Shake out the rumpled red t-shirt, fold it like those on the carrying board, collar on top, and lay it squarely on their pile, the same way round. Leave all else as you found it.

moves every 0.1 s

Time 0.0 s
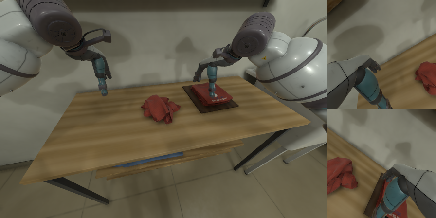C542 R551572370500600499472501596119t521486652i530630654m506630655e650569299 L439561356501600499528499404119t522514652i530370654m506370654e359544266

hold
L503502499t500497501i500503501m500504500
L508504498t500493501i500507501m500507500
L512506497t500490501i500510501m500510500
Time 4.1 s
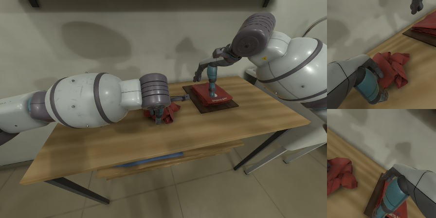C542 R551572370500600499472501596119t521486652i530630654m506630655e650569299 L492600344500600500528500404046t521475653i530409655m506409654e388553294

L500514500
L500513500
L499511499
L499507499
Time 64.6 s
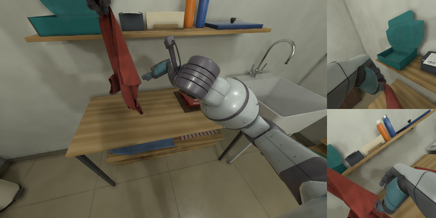C542 R488553363420544541546501589051t521522653i530593654m506594654e610601321 L452501371485593533597521484000t521451654i530436655m506438654e398469277

R492501497499508498500e480491517 L503501502499485498500e530475497
R491500496498507498500e491470522 L503501502500485498500e530478497
R492500496499507499500e501455524 L502501502500485499500e530480498
R494502497499507498500e500457522 L502502502499486499500e529484499
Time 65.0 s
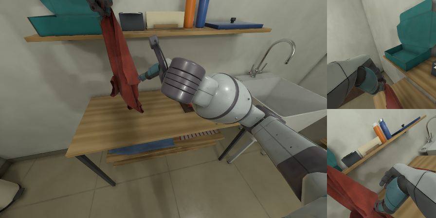C542 R484553362426546550556500583051t521522653i530593654m506594654e605590329 L452502372481594528598518507000t521451654i530436656m506439654e411459276

R494501498498507498500e493464519 L502501502499487498500e529485499
R493501498498507499500e487471517 L502501502500487498500e528487499
R492501497499506499500e485477515 L501501502500488499500e527489500
R492501498499506498500e483482513 L501501502499489499500e526491501
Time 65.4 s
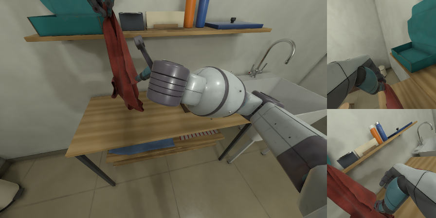C542 R482554361432548556564500577051t521522653i530593654m506594654e601577337 L453502373478595523596516525000t521451654i530435656m506439654e423453276

R493500498499505498500e483481512 L502500502499489498500e524492501
R492500497499504499500e489467513 L502501501500490498500e523494501
R493501497499504499500e495451514 L501502501500491499500e521495501
R494500497499504499500e496442512 L501500501500492499500e520495501
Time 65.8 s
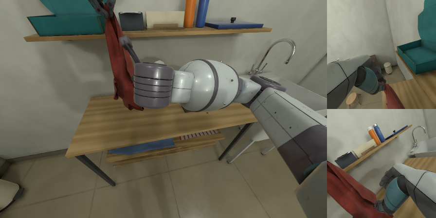C542 R479554360437549561570500572051t521522653i530593654m506594654e595563342 L454503373477596519591514539000t521451654i530435656m506439654e433451277

R496500498498504499500e497445508 L501499501500493499500e518496501
Re498466504 L501500500500495500500
hold
L500501501
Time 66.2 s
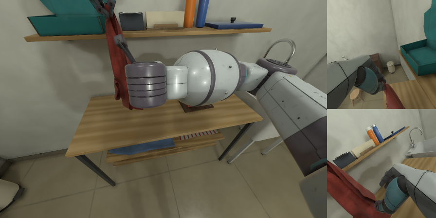C542 R478554360439550562572500570051t521522653i530593654m506594654e595548345 L454503373476596517589514544000t521451654i530435656m506439654e438450277

hold
hold
hold
hold
hold
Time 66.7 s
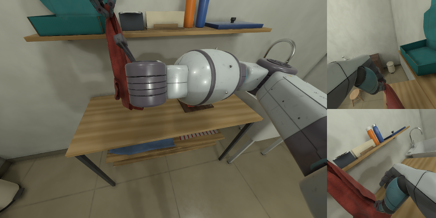C542 R478554360439550562572500570051t521522653i530593654m506594654e595548345 L454503373476596517589514544000t521451654i530435656m506439654e438450277

hold
hold
hold
hold
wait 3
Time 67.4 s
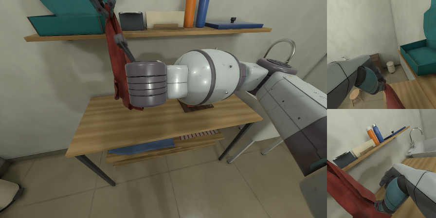C542 R478554360439550562572500570051t521522653i530593654m506594654e595548345 L454503373476596517589514544000t521451654i530435656m506439654e438450277

R496500499500502500500t500498500i500502500m500502500e494476503
R493501498500504500500t500496500i500504500m500504500e487452504
R491500497500505500500t500497500e482442503
R491501498499507499500e478440502
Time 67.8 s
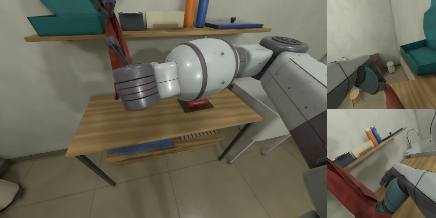C542 R476554360442549565575500566057t521519653i530596654m506597654e590532346 L454503374476596517589514544000t521451654i530435656m506439654e438450277

R491501499499508499500e472442499 Le500500500
R491500500499508499500e470447497
R490502500499508499500e466452495
R491502501499509499500e466458494
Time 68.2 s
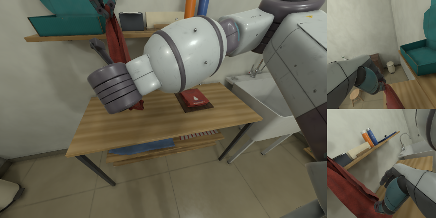C542 R472555360452549572583500555057t521519653i530597654m506598654e577509345 L454503374476596517589514544000t521451654i530435656m506439654e438450277

R492501502499509500500e468466493
R492503502499509500500e470474494
R493503504499507499500e476484496
R495504506499505499500e485491498
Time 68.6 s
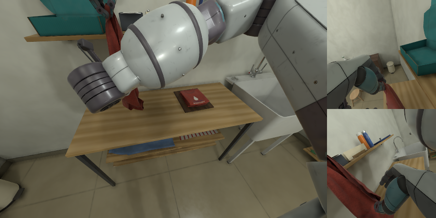C542 R470556361460550577589500546058t521519653i530597654m506598654e565497342 L454503374476596517589514544000t521451654i530435656m506439654e438450277

R496504507e489493497
R496506508e493493497
R495506510e494493497
R496506511e496492497
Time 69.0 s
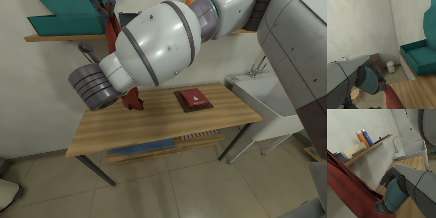C542 R467559366462550578590500544058t521519653i530597654m506598654e561494341 L454503374476596517589514544000t521451654i530435656m506439654e438450277

R496507510e495492497
R496507510e494493497
R496506510e495493497
R498505508e495492496
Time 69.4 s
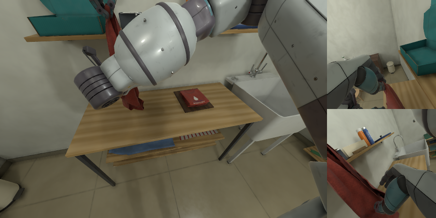C542 R466562370462550578590500544058t521519653i530597654m506598654e559491340 L454503374476596517589514544000t521451654i530435656m506439654e438450277

R499502504
R500500501
hold
hold
hold
